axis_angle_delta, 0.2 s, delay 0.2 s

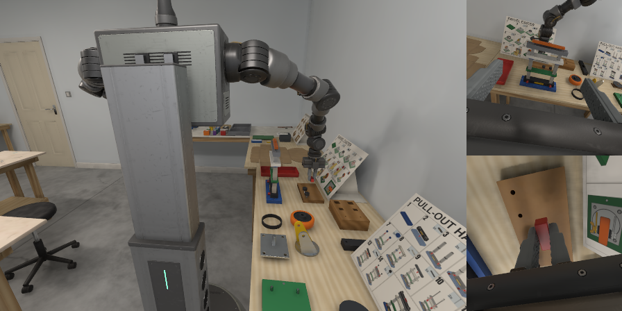R 453 -585 845, 1 0 -100, 2 -100 0, 15. L 469 72 1182, 0 -99 -15, -100 0 0, 110. Base. Camera -643 -281 1353, 94 11 -33, 12 -99 -2

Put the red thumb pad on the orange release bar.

right position: -0.5 4.6 9.1; rotation: 0.06 0.62 -0.78 0.6; gripper: 0.0
left position: 0.0 0.0 0.0; rotation: 0.05 -0.96 0.28 0.1
base: 0.0 0.0 0.0
